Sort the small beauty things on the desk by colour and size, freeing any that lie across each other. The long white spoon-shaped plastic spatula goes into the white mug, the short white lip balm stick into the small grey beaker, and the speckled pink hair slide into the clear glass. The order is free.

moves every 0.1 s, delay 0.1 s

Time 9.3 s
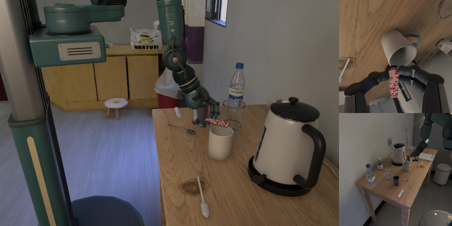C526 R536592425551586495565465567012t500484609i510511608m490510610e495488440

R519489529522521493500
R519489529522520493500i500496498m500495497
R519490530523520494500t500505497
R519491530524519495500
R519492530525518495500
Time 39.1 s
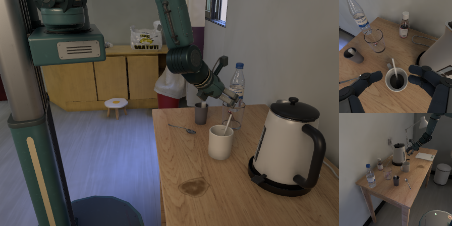C526 R544574427556568547564500423043t500471608i510528610m490528609e490485408

R491486493494500507500
R496494497497500504500
R499498500
hold
hold
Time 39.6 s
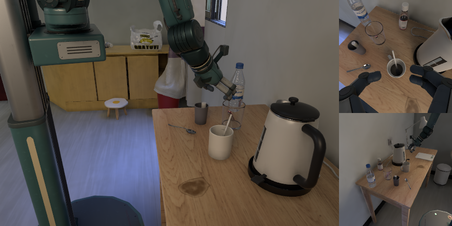C526 R541569424549577541563501423046t500470608i510530609m490529609e487474409

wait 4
R499500502
hold
R499499501
hold
hold
hold
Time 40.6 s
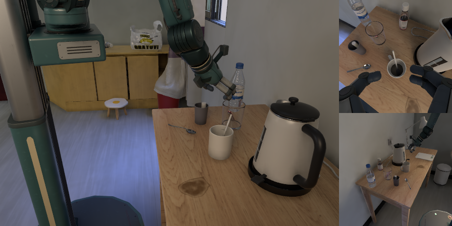C526 R541569425549577541563501423046t500470608i510530609m490529609e487474410

hold
hold
hold
hold
hold
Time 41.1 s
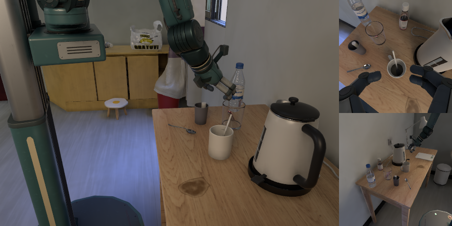C526 R541569425549577541563501423046t500470608i510530609m490529609e487474410

done
